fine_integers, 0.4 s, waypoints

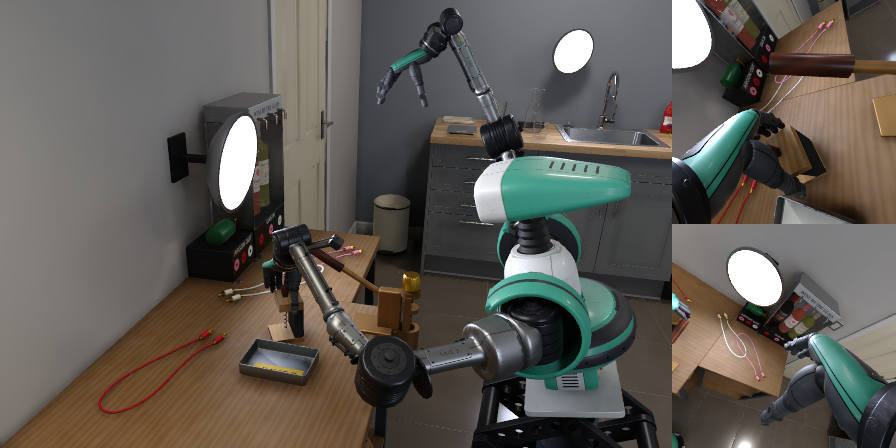R 470 -243 506, 0 0 -100, 100 0 0, 96, tips 15 -12 123, 21 106 124, 4 106 125, -13 107 122, -28 104 102. L 619 141 98, 0 0 -100, -61 79 0, 92, tips 15 7 124, 21 -100 125, 4 -100 125, -12 -100 122, -27 -97 106. Base. Camera 140 1144 720, 32 -87 -37, -94 -35 2
47005,-24321,50644,-22219,-22209,16,9600,1493,-1202,12307,2112,10563,12425,394,10632,12533,-1256,10667,12163,-2816,10434,10224,61875,14146,9775,-10163,29723,-64,9234,1483,725,12437,2121,-10005,12533,410,-10013,12535,-1234,-10038,12152,-2719,-9651,10625,0,0,0

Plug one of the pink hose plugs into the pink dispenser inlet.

46999,-24337,50645,-22217,-22213,12,9600,1492,-1200,12307,2112,10562,12425,393,10631,12533,-1256,10666,12164,-2816,10434,10224,61825,14063,15887,-10039,29768,-77,9235,1491,721,12440,2114,-9999,12536,416,-10037,12533,-1229,-10061,12148,-2816,-10014,10413,-1,1,0
